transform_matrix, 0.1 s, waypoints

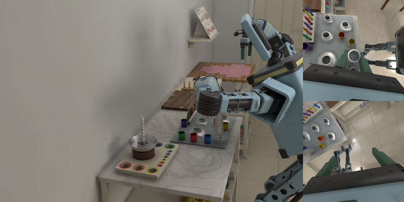R 387 -303 1196, 0 1 -100, 0 -100 -1, 110. L 363 135 1002, -1 -63 -78, -100 0 2, 33. Base. Camera -383 1779 1676, 56 -76 -34, -81 -58 -4
right matrix: 1.000 0.000 -0.002 0.387 0.000 -1.000 0.007 -0.303 -0.002 -0.007 -1.000 1.196; gripper: 0.110
left matrix: 0.009 -1.000 -0.015 0.363 -0.780 0.002 -0.626 0.135 0.626 0.017 -0.780 1.002; gripper: 0.033
base: 0.000 0.000 0.000

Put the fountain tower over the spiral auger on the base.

right matrix: 1.000 0.000 0.001 0.387 0.000 -1.000 -0.001 -0.301 0.001 0.001 -1.000 1.196
left matrix: 0.175 -0.977 0.121 0.396 -0.757 -0.212 -0.618 0.194 0.629 0.016 -0.777 1.039; gripper: 0.023
